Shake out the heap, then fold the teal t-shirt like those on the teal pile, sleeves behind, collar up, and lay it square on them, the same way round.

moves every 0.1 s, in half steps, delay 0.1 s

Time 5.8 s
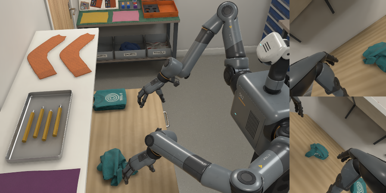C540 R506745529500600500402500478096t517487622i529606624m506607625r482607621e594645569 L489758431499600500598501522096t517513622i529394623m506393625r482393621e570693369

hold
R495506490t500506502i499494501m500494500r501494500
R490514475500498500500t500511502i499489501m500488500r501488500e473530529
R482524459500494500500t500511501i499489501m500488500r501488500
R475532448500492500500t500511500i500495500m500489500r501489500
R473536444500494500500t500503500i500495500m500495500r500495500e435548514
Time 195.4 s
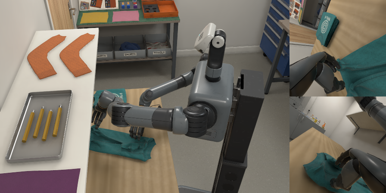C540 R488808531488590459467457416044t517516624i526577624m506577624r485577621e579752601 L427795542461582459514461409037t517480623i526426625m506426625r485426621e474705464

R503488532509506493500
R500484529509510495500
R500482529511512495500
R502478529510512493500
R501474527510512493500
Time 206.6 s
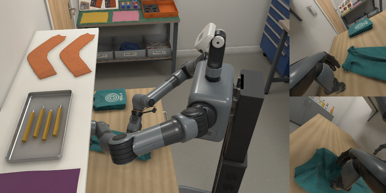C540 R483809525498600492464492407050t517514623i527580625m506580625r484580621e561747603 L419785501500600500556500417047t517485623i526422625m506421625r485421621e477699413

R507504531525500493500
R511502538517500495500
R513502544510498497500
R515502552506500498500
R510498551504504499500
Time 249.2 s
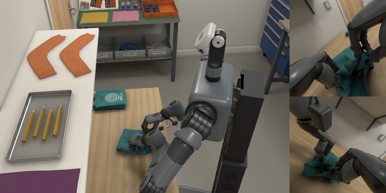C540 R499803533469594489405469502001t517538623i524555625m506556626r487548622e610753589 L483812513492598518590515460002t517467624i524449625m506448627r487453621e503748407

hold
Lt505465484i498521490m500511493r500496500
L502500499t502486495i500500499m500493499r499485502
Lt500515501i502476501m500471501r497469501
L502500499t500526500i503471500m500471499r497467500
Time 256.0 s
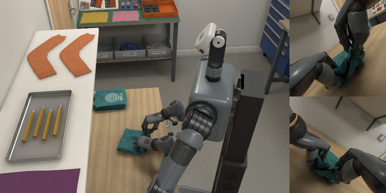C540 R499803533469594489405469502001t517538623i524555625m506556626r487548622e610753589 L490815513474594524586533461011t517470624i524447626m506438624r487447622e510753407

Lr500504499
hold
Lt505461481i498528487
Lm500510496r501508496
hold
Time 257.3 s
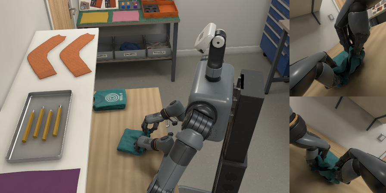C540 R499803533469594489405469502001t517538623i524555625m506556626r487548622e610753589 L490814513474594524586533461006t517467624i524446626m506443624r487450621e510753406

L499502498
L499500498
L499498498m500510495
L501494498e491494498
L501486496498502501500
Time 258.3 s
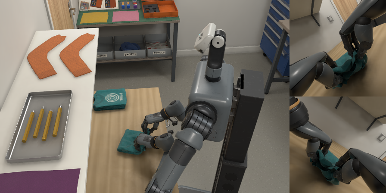C540 R499803533469594489405469502001t517538623i524555625m506556626r487548622e610753589 L490808511475594523585532458005t517467624i524446626m506444624r487451621e508750404

L499480488
L499480488498504499500
L499484488498504499500
L499488490498502499500
L500494492
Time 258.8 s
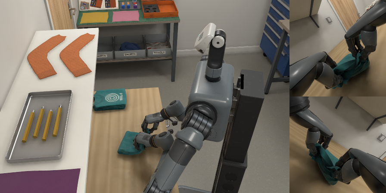C540 R499803533469594489405469502002t517538623i524555625m506556626r487548622e610753589 L490804508477595521583530454005t517467624i524446626m506444624r487452621e507746400

hold
R501500502500500500500
hold
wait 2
R496490501 L498488499
R490476503 L494474500e489488497
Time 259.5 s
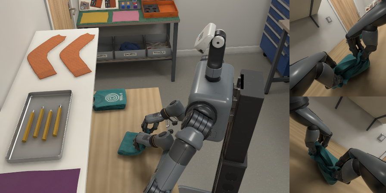C540 R499803533469594489405469502002t517538623i524555625m506556626r487548622e610753589 L490803508477595520583530454005t517467624i524446626m506444624r487452621e507745399

R483462505502502499500 L488462503e483482499
R477456509504502499500 L483456505r500505498
R474454510 L477452507
R471456508 L473454508
R467456509 L467456507
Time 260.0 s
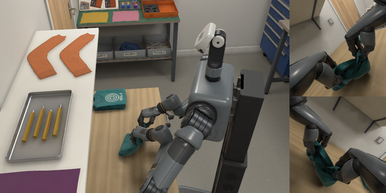C540 R493792534469595490405469502002t517538623i524555625m506556626r487548622e604753593 L485792509478595521584530454005t517467624i524446626m506444624r487452621e503741399

R464458512 L463458509
R460460512 L462460511e474476505
R458464512 L458462512e473476508
R456468515 L455468511e477478507
R454470515501500502500 L453470511501502502500e479478506
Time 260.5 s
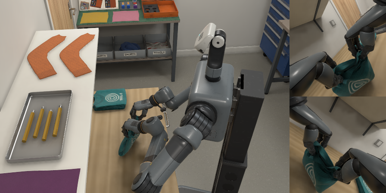C540 R483781537469595490405470502002t517538623i524555625m506556626r487548622e593753597 L474781512478595521584530454005t518467624i524446626m506444624r487452621e497736401

R452474516 L453472511e482480509
R452476514502500501500 L452474514501500502500e482482509
R452474516 L452474514e481482512
R454472515501502502500 L456472513501500502500e482482509
R458468514501502504500 L457466510501500504500e483480507
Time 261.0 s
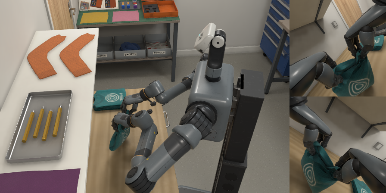C540 R470773541468594491405468502002t517538623i524555625m506556626r487548622e580753599 L462774516477595521583531453005t518467624i524446626m506444624r487452621e492731403

R460462513 L461462509
R466458512501500502500 L465458508501500504500
R470456511501500502500e464482512 L467454507
R474452510501500504500 L473452508
R477452509 L479452506501500504500
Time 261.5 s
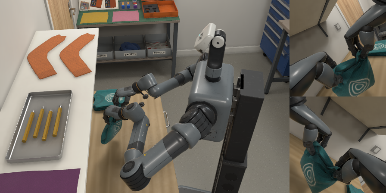C540 R460762543466594491406466502001t517538623i524555625m506556626r487548622e569750601 L452762518474594521582533454005t518467624i524446626m506444624r487452621e487725405

R485460506 L484458502
R490470503502500501500 L490468501
R496484501 L496482499
hold
R501500502
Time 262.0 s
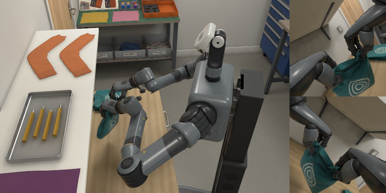C540 R457754544465593492406465501001t517538623i524555625m506556626r487548622e563748603 L449754519473594522582534454005t518467624i524446626m506444624r487452621e485721406

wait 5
B500500498
B500500493
B500500484
B500500475
L501500502 B500500467
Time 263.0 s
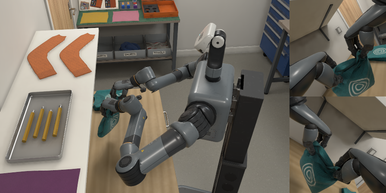C540 R459754548465593493406465504001t517538623i524555625m506556626r487548622e566748603 L449754523474594523580534452005t518467624i524446626m506444624r487452621e484721408

R502502506 L503500503 B500500460
B500500454
Lr500505498 B500500448
R503500501501502502500 L500500500 B500500442
B500500436
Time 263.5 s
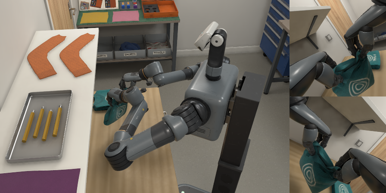C540 R470754568464593499409465520002t517538623i524555625m506556626r487548622e584747604 L457754545478594527571534439005t518466624i524445626m506444623r487453621e472721425

B500500431
L503498501 B500500427
B500500423
B500500420
R501500501 B500500418
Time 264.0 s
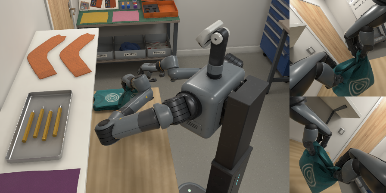C540 R496754595465593510418464544001t516538623i524555625m506556626r487548622e614748599 L477754576486594532552534422005t519466624i524446626m506444623r487454621e458721456

B500500417
R503500500 B500500417
R503500500 B500500418
B500500419
B500500421
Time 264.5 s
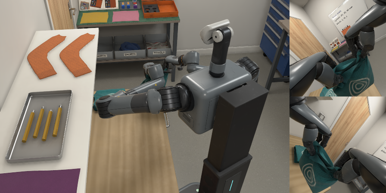C540 R533754616469593520435464567001t515538623i524555625m506556626r487549622e646748583 L509754604496594534525534409005t519466624i524446626m506444623r488454620e454721495

B500500424
B500500427
B500500431
B500500437
B500500443
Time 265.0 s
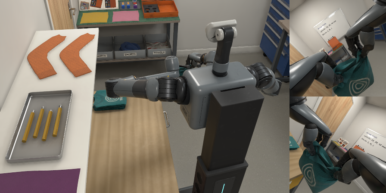C540 R569754624476593528457464583001t515538623i524554625m506556627r487549622e670748560 L543754619506594534499534406005t519466624i524446626m506444623r488455620e460721530

R498500500 B500500450
B500500456
L496500500 B500500463
B500500470
B500500479
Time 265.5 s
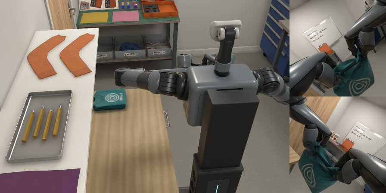C540 R592754624481593531471464589001t514538623i524554625m506557627r487549622e681748543 L566754624512594533483534408004t520466624i524446626m506444623r488455620e470721552

R498498500 B500500487
R496500500 L496498500
B505500499
B516500500
R502500504498500500500 B528500500
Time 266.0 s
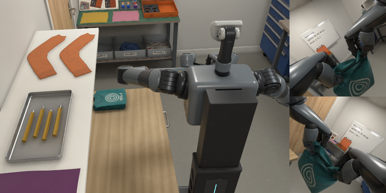C540 R596754624482593533475464590001t514538623i524554625m506557627r487549622e683748539 L570754625513594533480535408004t520466624i524446626m506444623r488455620e472721557

R502506510 L500506510 B539500500
L500506510 B549500500
R500504506 B556500500
B560500500
B563500499
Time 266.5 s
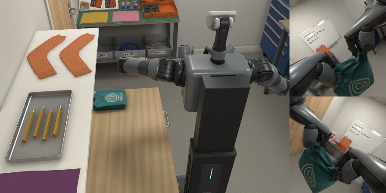C540 R596754650482593532475465590001t514538623i524554625m506557627r487549622e683748562 L570754651513594532480534408004t520466624i524446626m506444623r488455620e472721580

B563500499
B561500499
B556500499
B549500499
B540500500
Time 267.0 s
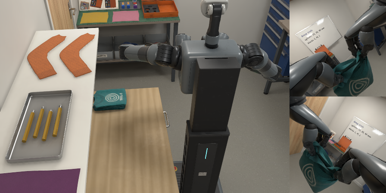C540 R596754684482593531475465590001t514538623i524554625m506557627r487549622e682748595 L570755684513594532479534408004t520466624i524446626m506444623r488455620e472721613

B529500500
B517500500
B506500501
B501500505
B500500513
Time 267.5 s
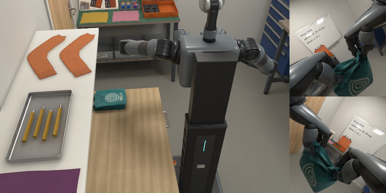C540 R596754694482593531475465590001t514538623i524554625m506557627r487549622e682748609 L569754695513594532479534408004t520466624i524446626m506444623r488455620e472721627

B500500522
R498502504 B500500530
L496502502 B501500537
B501500544
B501500551
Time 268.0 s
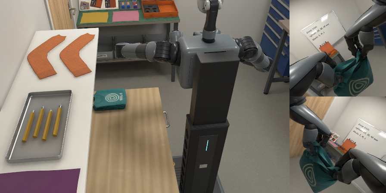C540 R582754696479593529466465587001t514538623i524554625m506557627r487549622e677748618 L555754693510594533489534407004t520466624i524446626m506444623r488455620e466721618

R498498498 L498498498 B501500557
L496498499 B501500562
R498500502500498500500 B501500567
R500500500 B502500572
B502500576
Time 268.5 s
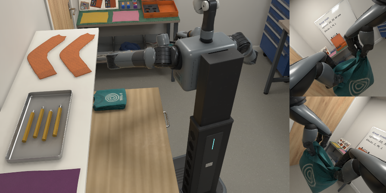C540 R550754693472593524446465576001t515538623i524554625m506557627r487549622e662748639 L525754685502594535511534407004t519466624i524446626m506444623r488455620e456721592

B501500578
B501500580
B502500582
B502500584
Lm500510496 B502500583
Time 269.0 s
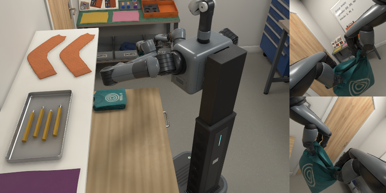C540 R512754679467593514426465557001t515538623i524554625m506556627r487548622e636748661 L490754664491594534538534414005t518466624i524446626m506444623r488455620e452721555

R498500499 B502500582
B502500580
B501500578
R503500500 B501500574
B502500570
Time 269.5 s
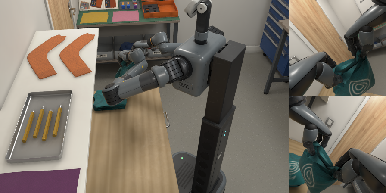C540 R479754654464593504412465532001t516538623i524554625m506556627r487548622e602748674 L463754633482594529562534430005t517466624i524446626m506444624r488455620e459721517

B502500565
B501500560
R501500502 Lt505460480 B501500554
B501500547
Li498528486 B501500540
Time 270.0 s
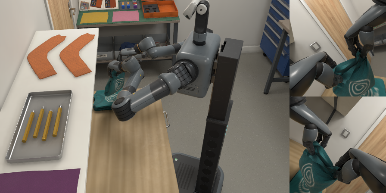C540 R460754629464593495407465510001t516538623i524554625m506556627r487548621e574748677 L449754605475594525577534446005t517466624i524446626m506443624r488455620e473721491

B501500533
R501500504 L501500502 B501500525
B500500517
R501500504500502500500 L503498503m500511495 B500500509
hold
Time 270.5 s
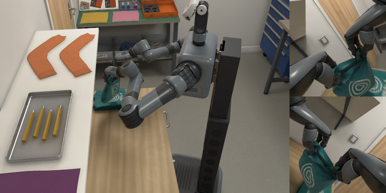C540 R453754618465593492406465501001t516538623i524554625m506556627r487548621e561748676 L445754592473594522582534454005t516466624i524446626m506443624r488454620e482721479

hold
hold
hold
L499500498
hold
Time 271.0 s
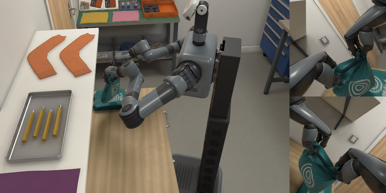C540 R453754618465593492406465502001t516538623i524554625m506556627r487548621e560748676 L445754592473594522582534454005t516466624i524446626m506443624r488454620e482721479

hold
hold
L500500500
hold
hold
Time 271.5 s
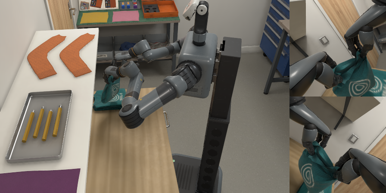C540 R453754618465593492406465502001t516538623i524554625m506556627r487548621e560748676 L445754592473594522582534454005t516466624i524446626m506443624r488454620e482721479

hold
hold
hold
hold
hold
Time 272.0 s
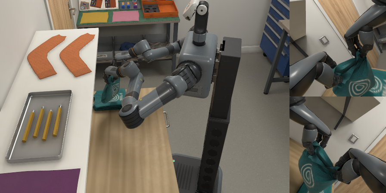C540 R453754618465593492406465502001t516538623i524554625m506556627r487548621e560748676 L445754592473594522582534454005t516466624i524446626m506443624r488454620e482721479

hold
R504500505500498500500 L507500504500498500500
R508500512498496499500 L514502513498494501500
R514500521495492497500 L523504521496492501500
R516502527495490497500 L528508525496490501500
R516502529497490497500 L530510525496488501500
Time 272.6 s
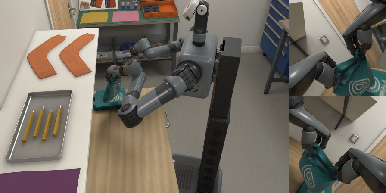C540 R455754621466593488406466498001t516538623i524554625m506556626r487548621e564746678 L449755595472594519584534457005t516466624i524446626m506443624r488454620e481724484

R518502526497488497500 L529512523496488501500
R517504524495488497500 L529512523496488501500
R517504524495490497500 L529512523496488501500
R517504522497490497500 L529514521498490501500
R516504520499490498500 L530516518499490498500e498516538
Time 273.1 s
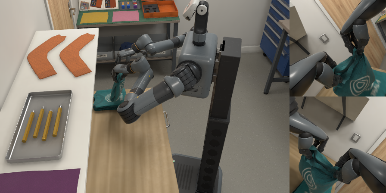C540 R460755627470594481406468490001t516538623i524554625m506556626r487548621e573739684 L457759602469594513588533466005t516466624i524447626m506443624r488454620e478731497

R518506518502490499500 L530518517501488498500
R517508516504490499500 L528520517503490497500
R517512516504488499500 L528520517503490495500
R515512515504490499500 L527520515503490495500
R512510513502492499500 L522518512503492497500
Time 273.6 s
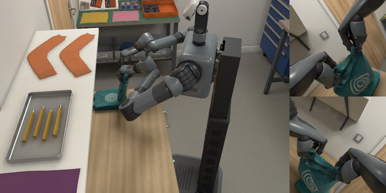C540 R465758632473594481407469480001t516538623i524554625m506556626r487548621e580731688 L465764607471595512592531476005t515466624i524447626m506443624r488454620e479737507

R509506508502494499500 L517514508501494498500
R505504505
L502502499
hold
hold
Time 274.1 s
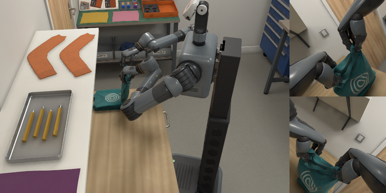C540 R467759634474595481408470476001t516538623i524554625m506556626r487548621e582727689 L467767608472595511593530479005t515466624i524447626m506443624r488454620e481740510

hold
hold
R502498499
hold
hold
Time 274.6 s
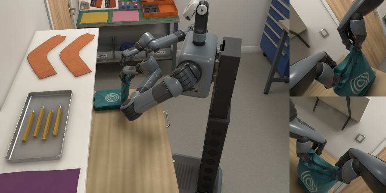C540 R467759634474595481408470476001t516538623i524554625m506556626r487548621e582727689 L467767608472595511593530479005t515466624i524447626m506443624r488454620e481740510

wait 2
R498502507 L500504506
R496506514 L498510515
R492512517 L497514518
R487514514501500498500 L494518514501498498500
R479516508501500496500 L490518507501498496500e501500502
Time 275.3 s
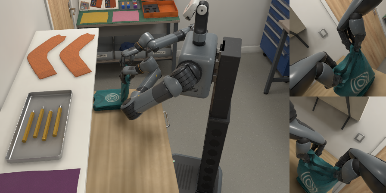C540 R466761636474595481408470476001t516538623i524554625m506556626r487548621e582727689 L467768611472595511593530479005t515466624i524447626m506443624r488454620e481740513

R473518499500498494500 L487518499502498493500e499498496
R468518499500500494500 L484516496502498493500
R470518498500500494500 L482516495500498494500
R472518497501500496500 L480514497500498494500
R473518499501500496500 L481512499500498494500
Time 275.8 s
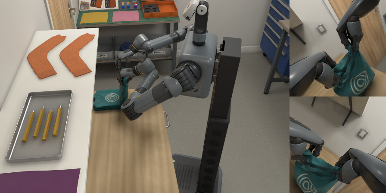C540 R458766636480596481406476476001t516538623i524554625m506556626r487548621e572731688 L463774611478597512595524482005t515466624i524447626m506443624r488454620e481741511

R471518500500500494500 L481512499500498494500
R471518500502500493500 L480514497502498493500
R472518497502500493500 L479514498502498493500
R472518497500502494500 L479516498500498494500
R473520499500502494500 L479516498500498494500
